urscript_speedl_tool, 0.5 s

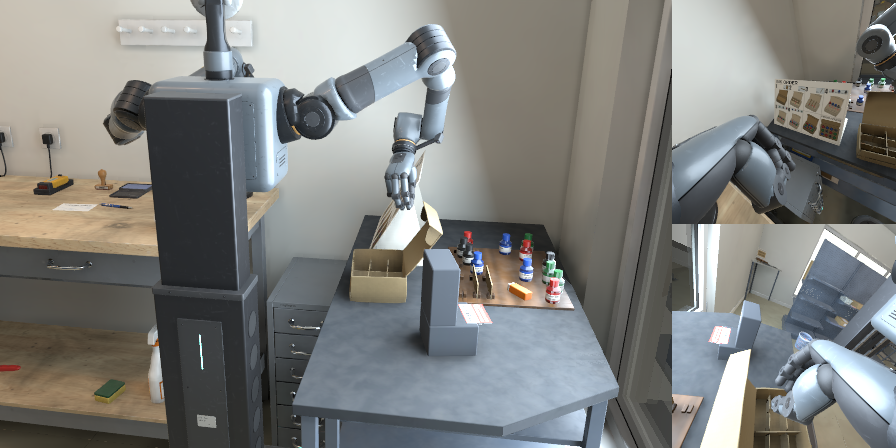R 190 478 1544, 16 98 -15, -49 -6 -87, 14, tips 17 31 124, 25 62 124, 6 62 125, -13 40 66. L -188 327 1803, 14 95 -29, -74 -9 -67, 0, tips 24 -44 80, 23 -47 124, 6 -44 75, -13 -40 67. Base. Camera 723, 0 33 94, 100 0 0

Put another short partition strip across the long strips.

speedl(in_tool([0.197, -0.099, 0.038, -0.23, -0.04, 1.38]), a=5) # right
rq_move(216) # right
set_thumb([0.000, 0.000, 0.000]) # right
set_index([0.000, 0.000, 0.000]) # right
set_middle([0.000, 0.000, 0.000]) # right
set_ring([0.000, 0.000, 0.000]) # right
speedl(in_tool([0.000, 0.000, 0.000, 0.00, 0.00, 0.00]), a=5) # left
rq_move(255) # left
set_thumb([0.000, 0.000, 0.000]) # left
set_index([0.000, 0.000, 0.000]) # left
set_middle([0.000, 0.000, 0.000]) # left
set_ring([0.000, 0.000, 0.000]) # left
set_base([0.000, 0.000, 0.000])
